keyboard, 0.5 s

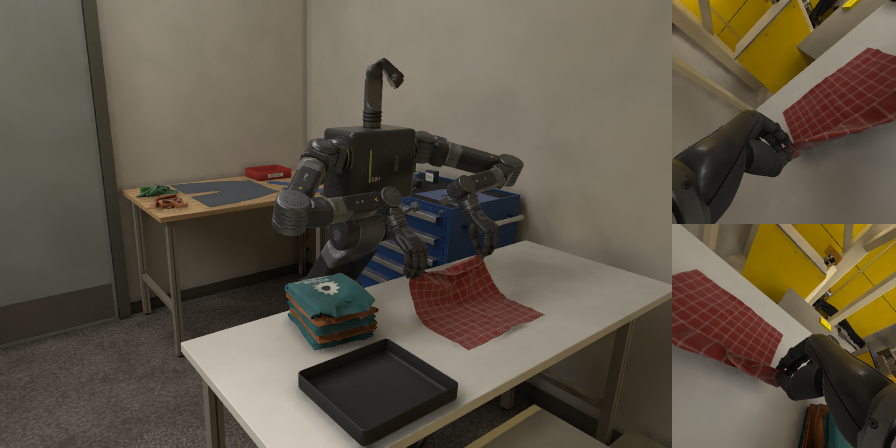R 234 548 1342, 3 100 -4, 59 -5 -80, 0, tips 17 46 122, 22 58 126, 4 54 125, -13 51 121, -28 53 110. L 475 548 1519, 4 100 -4, -59 6 81, 0, tips 18 -46 121, 23 -59 126, 4 -54 124, -13 -52 122, -28 -53 109. Base. Camera 1482, 0 29 96, 100 -2 0

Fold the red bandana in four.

R> a1 f4 w3 L> a2 f4 w2
